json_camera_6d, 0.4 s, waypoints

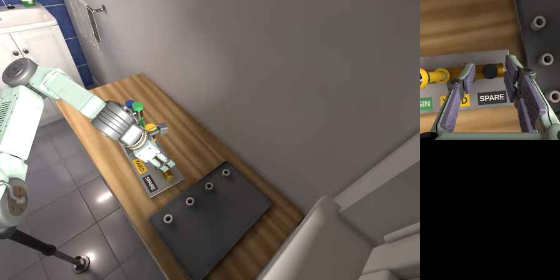R -155 64 682, 29 44 85, 51 68 -53, 44. Base. Camera 688, 10 -65 -75
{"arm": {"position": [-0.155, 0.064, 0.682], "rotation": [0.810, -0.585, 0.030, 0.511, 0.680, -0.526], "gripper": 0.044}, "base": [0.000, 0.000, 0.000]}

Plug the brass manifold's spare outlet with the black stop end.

{"arm": {"position": [-0.145, 0.046, 0.678], "rotation": [0.810, -0.586, 0.031, 0.512, 0.680, -0.525], "gripper": 0.001}, "base": [0.000, 0.000, 0.000]}
